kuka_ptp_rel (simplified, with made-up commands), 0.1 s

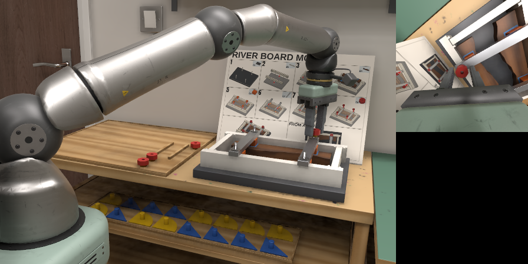R joints 40 62 21 40 -18 80 -89, 634 -390 101, 0 0 -100, -89 46 0, 38. Torso joints 473. Base. Camera -430 -472 375, 90 35 -27, 36 -93 2

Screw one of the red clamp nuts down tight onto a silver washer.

PTP_REL {A1 0.47, A2 0.39, A3 1.67, A4 -0.28, A5 -1.50, A6 0.43, A7 -11.60}
